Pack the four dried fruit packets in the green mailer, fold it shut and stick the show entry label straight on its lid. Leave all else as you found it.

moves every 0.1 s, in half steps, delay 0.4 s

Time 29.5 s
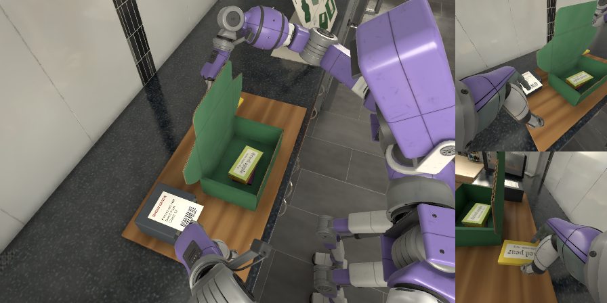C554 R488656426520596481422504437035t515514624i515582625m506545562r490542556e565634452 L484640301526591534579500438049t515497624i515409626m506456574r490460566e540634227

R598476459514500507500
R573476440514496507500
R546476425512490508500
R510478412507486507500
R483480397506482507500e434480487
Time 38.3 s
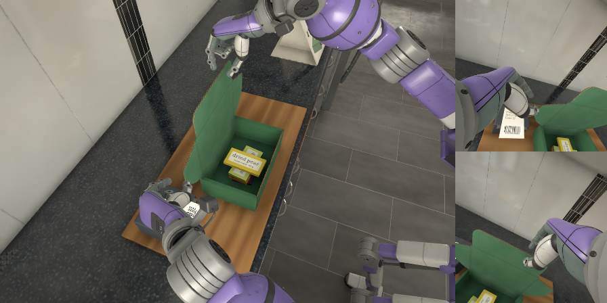C554 R489602384474596492410479538013t515527624i515566625m506544574r490540566e587599389 L465622324516556581598500481012t515472625i515434626m506457575r490460566e537631241

Rt500504500i501495500
Rt500504500i501495500
Rt500504500i501495500
Rt500505500i500495500
Rt500505500i500495500
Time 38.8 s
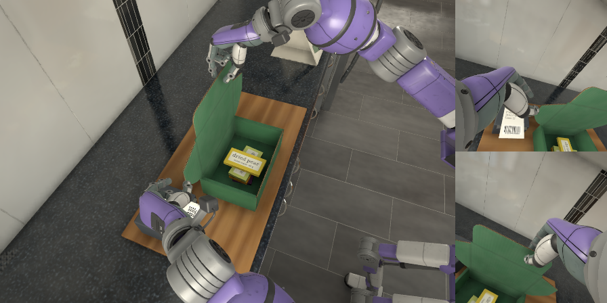C554 R488605384474596492410479538004t515534624i515560625m506544574r490540566e587601392 L465622324516556581598500481012t515472625i515434626m506457575r490460566e537631241

Rt500505500i501495500
Rt501511496i502488495m500500499r500500499
Rt503523489i505476488m500500497r500500497
R498500501501502502500t504533482i506469481
R489502504504502511500i506472482m500500497r500500497
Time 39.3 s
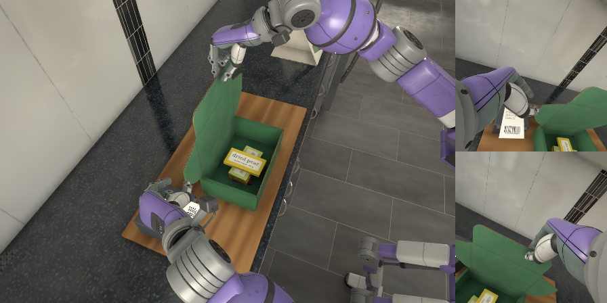C554 R488605384474596492410479538000t515539625i516555626m506544574r490540566e587601392 L465622324516556581598500481012t515472625i515434626m506457575r490460566e537631241

R482504509509500522500t504534483i507468482m500500497r500500497
R482510509510500526500t504532484m500500497r500500497
R486516508511500528500i507466481m500500497r500500497
R491524506511500528500
R495530504511500528500t503530484m500500497r500501497
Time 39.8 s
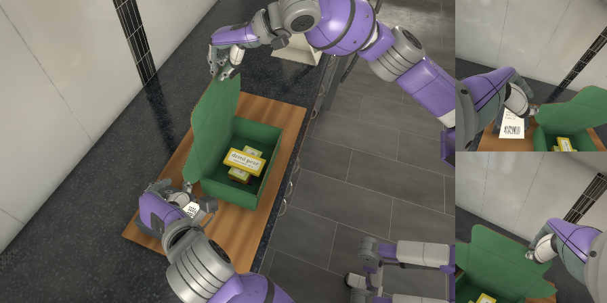C554 R487605385469595494411473538000t515542624i517553625m506544571r490540563e588602393 L465622324516556581598500481012t515472625i515434626m506457575r490460566e537631241

R499538503514500529500
R501546502513500527500t503529485m500500497r500501498
R501550502513500527500t504530484m500500497r500501498
R500550500511500528500e515542533
R502550499511500528500
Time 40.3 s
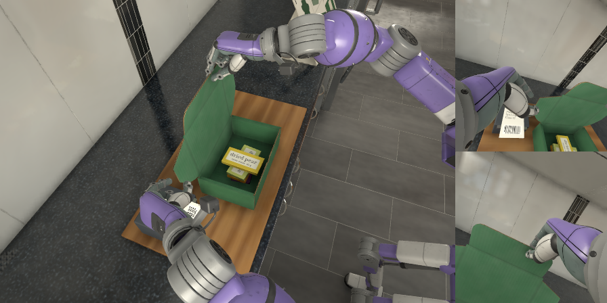C554 R484607386444583505423446533000t516543623i516555626m506544566r490541558e593608405 L466622323516556581598500481012t515472625i515434626m506457575r490460566e537631241

R504548499511500528500
R504546499512500525500
R502546499512500523500
R502548499509500522500
R502548499508500520500t505533482i507466481m500501500r499501500
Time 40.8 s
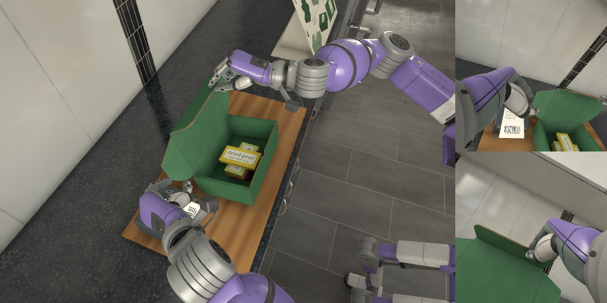C554 R485614386423562514442423525000t515543624i516554626m507544563r490542556e597618415 L466622324516556581598500481012t515472625i515434626m506457575r490460566e537631242

R502548499508500520500e502544506
R502544499507500519500e504540505
R506524498
R511502496500500494500t503525488i505473487
R515488494497500488500t501509497i501490497
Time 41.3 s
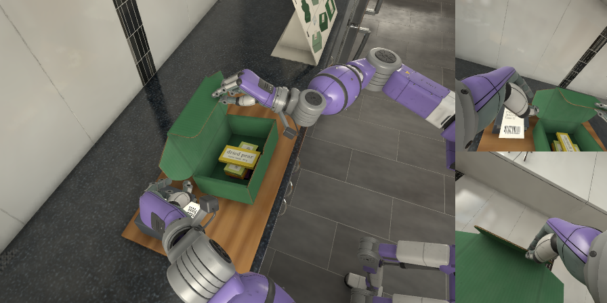C554 R486623385411541519462409516000t515542624i516554626m507544563r490543556e598633418 L466622324516556581598500481012t515472625i515434626m506457575r490460566e537631242

R519486493497500488500t500499500i500501500
R522486491496502491500t500499500i500502500
R524486490497502493500t500499500i500502500
R528490489t500498500i500502500
R530496490t500495500i499504499m500499502r500499502e512490508
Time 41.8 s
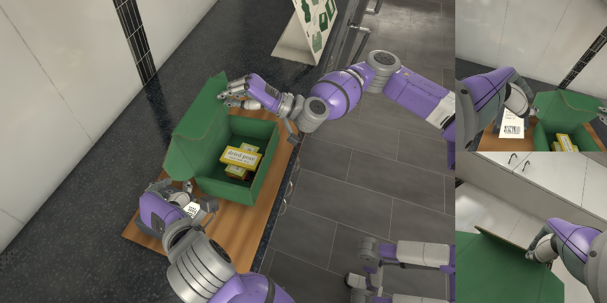C554 R489622384409536519467407514000t515541624i516555626m507545563r489543556e599635420 L466622324516556581598500481012t515472625i515434626m506457575r490460566e537631241

R533494491499500498500t500490500i499509498m500501504r500499505e514486509
R537488490t500486500i499512499m500500506r501497506e514484507
R539488491497500497500i499510499m500499505r501498506
R543490494496498495500t501498500i500502500m500497506r500499505
R558490498493496492500t500501500m500499504
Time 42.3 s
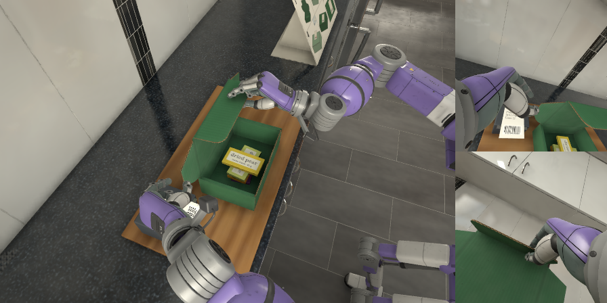C554 R497620381410540519463409516001t515537624i516560626m507545564r489542557e602632421 L465622324516556581598500481012t515472625i515434626m506457575r490460566e537631241

R573490505487494488500t500502500i500497500r500500502
R578496523475488482500i500496500m500501502e578486538 Le498500501
R569500539466484475500e598484540
R548490560461484468500
R520478576461484466500
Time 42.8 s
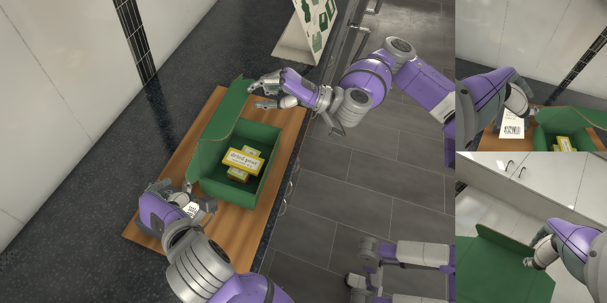C554 R508617379412544516459411519015t515527624i515571625m507543572r490540565e608629425 L465622324516556581598500481012t515472625i515434626m506457575r490460566e537631242

R495472590456486466500
R479476599452488467500
R475498598451492470500
R471524594448496473500
R456540584447498476500
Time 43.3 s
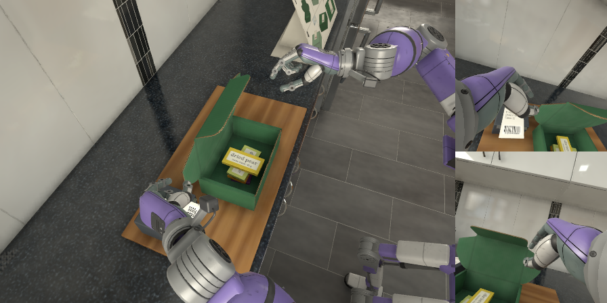C554 R524615393426566485434435538013t515527624i515567625m507544574r490540566e631625434 L466622324516556581598500481012t515472625i515434626m506457575r490460566e537631242

R444540570450498477500e450508488
R439538552455498479500
R443532536463498483500
R458526515474500489500
R474520500484504493500
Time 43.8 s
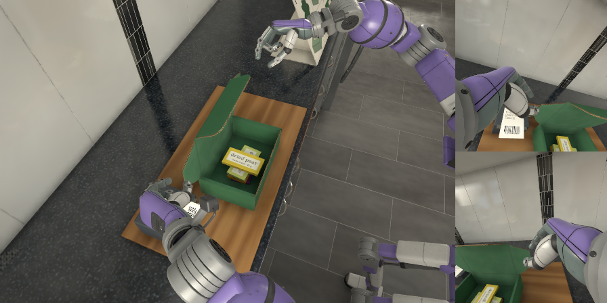C554 R517617414444567452420472554013t515527624i515567625m507544574r490540566e630626434 L466622324516556581598500481012t515472625i515434626m506457575r490460566e537631242

R490510496
hold
R500502500500500500500
hold
R500500500
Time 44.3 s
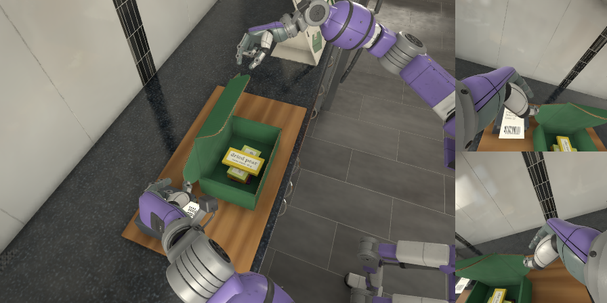C554 R505625421454556432418501557013t515527624i515567625m507544574r490540566e616628429 L465622324516556581598500481012t515472625i515434626m506457575r490460566e537631242

hold
hold
R500498500
hold
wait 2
L504514520
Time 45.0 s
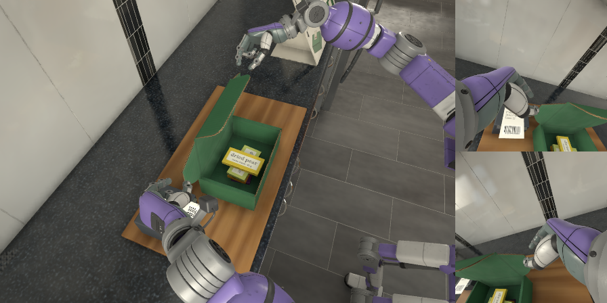C554 R505625421453556432418501557013t515527624i515567625m507544574r490540566e616628429 L465622324516556581598500481012t515472625i515434626m506457575r490460566e537631242

R499502496 L506528541500498500500e498504505
R489516483501500502500 L507532549501498502500
R478528468501498504500 L508528546
R475530465 L506528536
R479526470 L506522530
R489514483 L503512518
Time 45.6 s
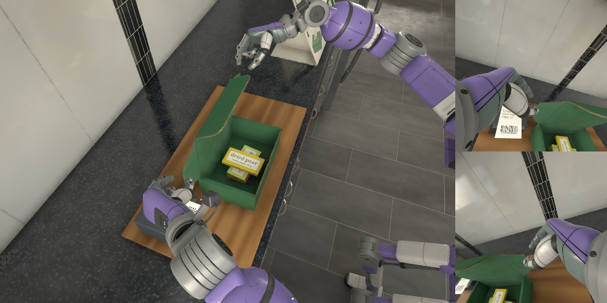C554 R504625421453556432418501557013t515527624i515567625m507544574r490540566e616628429 L466625328516556581598499481012t515472625i515434626m506457575r490460566e536632242

hold
hold
Rt500503500i500497500 Lt500495500i500504500
Rt500505500i500495500 Lt500493500i500506500
Ri500495500 Li500506500
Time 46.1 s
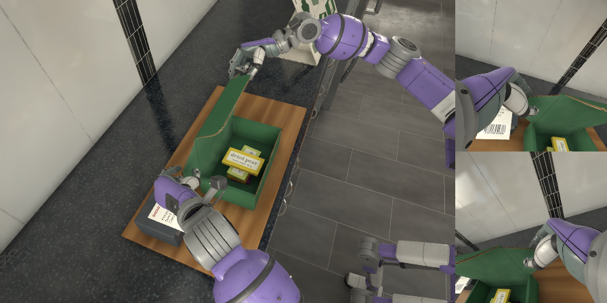C554 R499631413453556432417500556013t515527624i515567625m507544574r490540566e613630428 L468631337515556582598500482012t515472625i515434626m506457575r490460566e535634245

Rt500505500i500495500 Lt500494500i501506500
Rt500505500i501495500 Lt500494500i501506500
Rt500505500i501495500 Lt500494500i501506500
Rt500505500i501495500 Lt500494499i501507499
Rt500505500i500495500 Lt501494498i501506498m500500499r500500499
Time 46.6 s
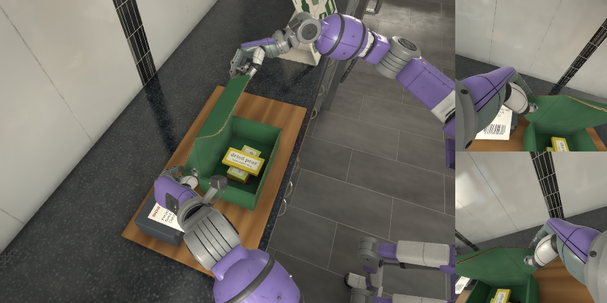C554 R499631413453556432417500557006t515532624i515562625m507544574r490540566e613630428 L468631337515556582598501482003t515466625i515440626m506457575r490460566e535634245

Rt500505500i500495500 Lt502483493i503517493m500500497r500500498
Rt500503500 Lt503472486i505528485r500500497
Rt501512495i502487495m500500499r500500499 Lt504467483i506532482m500500497r500500497
Rt503524488i505476487m500500497r500500497 Lm500500497r500500497
R502500499500502500500t505532482i507469481 L502500499500498500500t505469484i506532481m500500497r500500497
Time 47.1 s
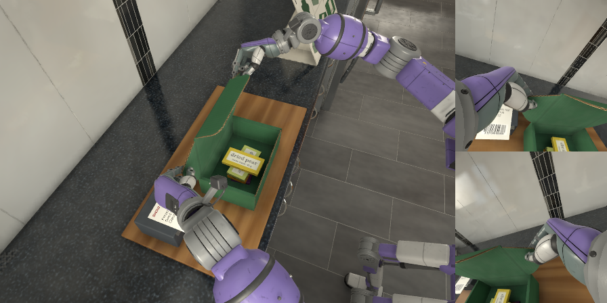C554 R499631413453556432418500557000t515539625i516555626m507544574r490540566e613630428 L468631337515556582598501482000t515460625i517446626m506457574r490460566e535634245

R509500496501514502500t504531483m500500497r500500497 L511500496501486502500m500500497r500500497
R520500492501526504500t504531484m500500497r500500497 L520502492501474502500m500500497r500500497
R527500487501530504500m500500497e545478516 L529502491501470502500
R526502485501530502500m500500497r500500497 L528502495501470502500i506531482m500500497r500499497
R524502480498530501500 L532502498500470500500
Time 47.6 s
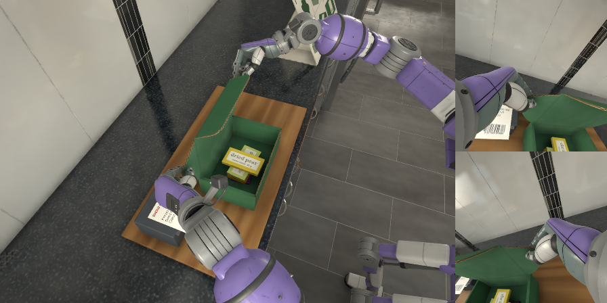C554 R499632413452556432419500558000t515541624i517553625m507544571r490540563e614630428 L468631337513556582599501483000t515458624i517447625m506456569r490460561e535634245

R522502474497530499500t506530484m500500497r500501497 L534502504501470497500m500500497
R516500470497530497500 L532500509501470497500t507470484m500499498r500499499e500486504
R511500468497530499500t507529485i507469482m500500497 L530500516499470498500
R507502463499530498500i507468482r500501499 L530500522499470498500
R505504459499530498500 L532504526501472497500t508472485m500499499r500499499
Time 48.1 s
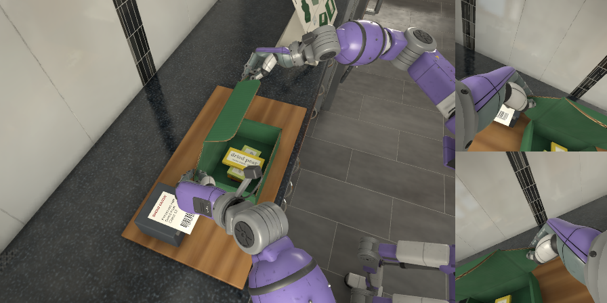C554 R505632410433555450438497579000t513542623i516553625m507544567r490540559e623626432 L474632335489555583599502512000t513457624i517447625m506456565r490459557e539633236

R503500458499530498500t507527486m500501498r500501499 L533502530500472500500
R501500461500530500500 L531502529500470500500
R500502461500530500500e449482471 L527502530500470500500
R500504461500528500500e450476466 L525504529500470500500e482482563
R500506461501528502500 L526506528501472502500
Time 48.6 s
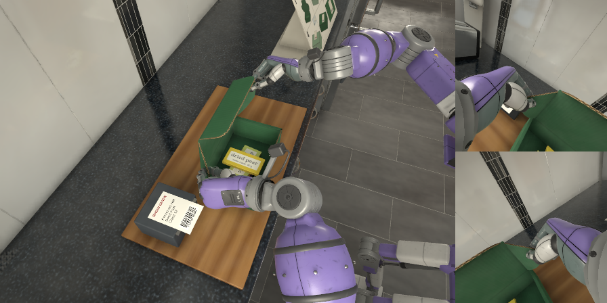C554 R508632404421555471465499594000t515543623i516554625m507544564r490542556e620624430 L481632337465555576591501541000t515457623i517446626m506455563r490457556e537630240

R503510464501526504500 L528508526501476504500
R508516467501520508500 L530514520505482507500
R511518470502512510500t503530484r500501500 L531518513506488509500
R517524474504506509500 L532524509504494511500
R520528481504500511500 L527528502504500511500
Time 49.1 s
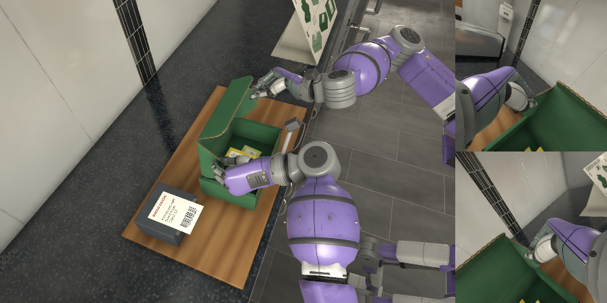C554 R509632396415553495493498600000t517541624i516553625m507545562r490542556e608619423 L487632342444553564576502565000t517458624i516446626m506454563r490457555e533627255

R519532484504496511500 L525530498504504509500
R518532486504496509500 L523532499504504509500t503469484i507533481e499516487
R516536487504496509500e499540507 L522534500504504509500e501508497
R514538488504496509500e497556508 L519536499504504509500e500532494
R513538490504498509500e498558505 L517538500502504510500e499554496
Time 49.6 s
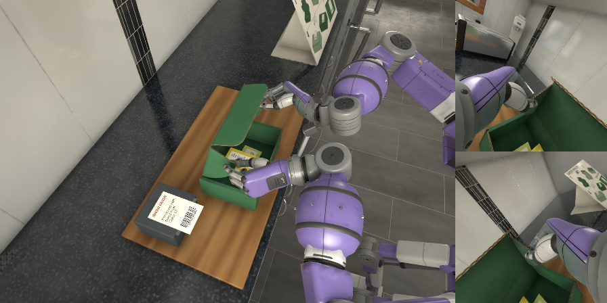C554 R514636392409542505503494600000t517541624i516554625m507545562r490543556e603622420 L493637342432542560568506573000t517459624i517446626m506454563r490457555e532630261

R512538491506498509500e500556504 L514538499502504510500e500558496
R510540494506496509500e504556505 L510538498504504509500e503554492
R508538499504496509500t501524489i505475487e509552505 L507538497504504509500t502469484e506552489
R504526499t500508497i502491497e505534502 L504528499e505534491
R497514499500498500500t500499500i500501500
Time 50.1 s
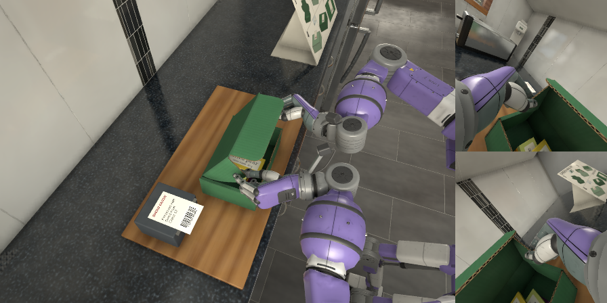C554 R519643390405531507504490599000t517541624i516553625m507545562r490543556e603632422 L498644340428531562567511573000t517459624i516446626m506454563r490457555e532637258

Rt500499500i499502500
R496506500t500499500i499502500
Rt500498500i500502500
Rt500496500i500503500m500500502r500499502
Rt499496500i500503499r500499505
